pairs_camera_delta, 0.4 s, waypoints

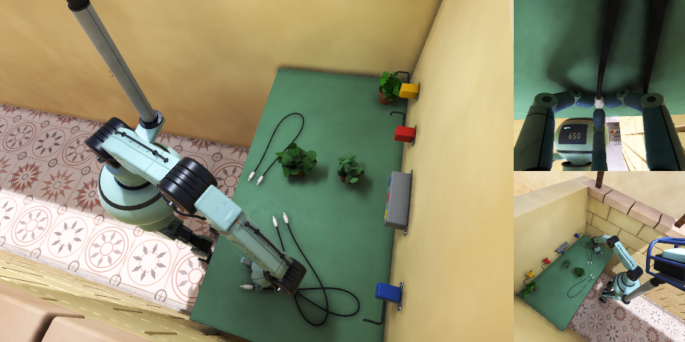R -12 323 1018, -37 21 90, -79 45 -43, 16, tips 0 -16 133, 13 8 133, -14 8 133. Base. Camera 1043, -15 -47 -87

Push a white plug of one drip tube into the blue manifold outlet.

position x=-1 y=+1 z=+2 rotation rx=-0.2 ry=-0.4 rz=+0.3 grip=-16 thumb thumb_x=+0 thumb_y=+3 thumb_z=-2 index index_x=-5 index_y=-3 index_z=-3 middle middle_x=+5 middle_y=-2 middle_z=-4 | base forward=+0 left=+0 turn_left=+0.0
